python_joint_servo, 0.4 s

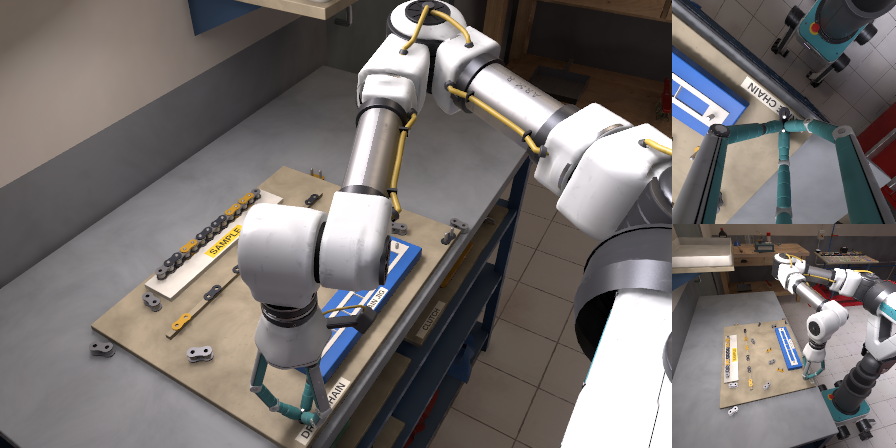R joints 106 27 -99 139 93 -81 12, 373 10 32, 0 0 -100, -16 99 0, 2, tips 0 -8 199, 6 4 199, -6 4 199. Torso joints 276. Base. Camera 104 314 694, 43 -63 -65, -84 -54 -3
arm.servo_j([1.848, 0.476, -1.727, 2.426, 1.616, -1.409, 0.201])
arm.gripper.move(0.002)
arm.move_thumb(0.000, -0.008, 0.199)
arm.move_index(0.006, 0.004, 0.199)
arm.move_middle(-0.006, 0.004, 0.199)
torso.move(0.276)
base.move(0.000, 0.000, 0.000)

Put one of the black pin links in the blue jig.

arm.servo_j([1.893, 0.506, -1.685, 2.433, 1.688, -1.419, 0.313])
arm.gripper.move(0.000)
arm.move_thumb(0.000, -0.005, 0.198)
arm.move_index(0.002, 0.001, 0.197)
arm.move_middle(-0.002, 0.001, 0.197)
